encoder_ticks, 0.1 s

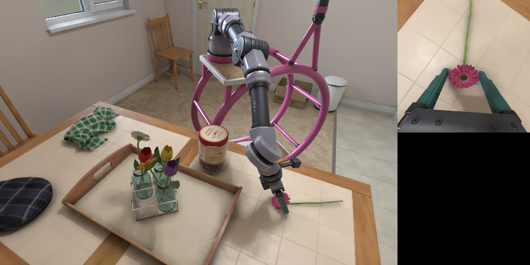R joints -80 88 -14 36 -115 -70 -90, 318 703 772, -39 17 -91, 29 96 5, 69. Camera 747 1063 1435, -25 -75 -61, -95 31 1
1139,3045,1891,2460,741,1255,1022,69

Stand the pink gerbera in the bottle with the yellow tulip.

1139,3045,1891,2460,741,1254,1023,65
